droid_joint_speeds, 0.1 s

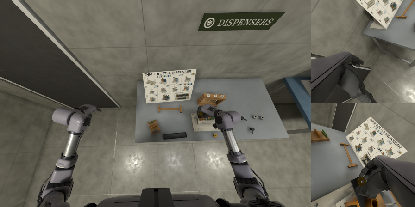R joints -10 32 108 49 -63 -30, 417 -352 150, 0 0 -100, 81 59 0, 24, tips 15 27 125, 22 66 126, 5 66 126, -11 40 66, -27 38 59. L joints -6 35 122 29 -88 -2, 394 404 240, -22 22 -95, -92 26 28, 96, tips 15 12 123, 26 -105 124, 5 -106 125, -16 -106 122, -40 -102 103. Torso joints 729. Base. Camera 216 -1 917, 36 -1 -93, -3 -100 0

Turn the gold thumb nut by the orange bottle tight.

[0.00, 0.00, 0.00, 0.00, 0.00, 0.00, 0.92, 0.014, 0.109, -0.060, 0.001, -0.033, -0.029, 0.000, -0.055, -0.030, 0.002, 0.000, -0.015, 0.000, 0.000, -0.016, 0.00, 0.00, 0.00, 0.00, 0.00, 0.00, 0.00, 0.000, 0.000, 0.000, 0.000, 0.000, 0.000, 0.000, 0.000, 0.000, 0.000, 0.000, 0.000, 0.000, 0.000, 0.000, 0.000, 0.000, 0.000, 0.00]
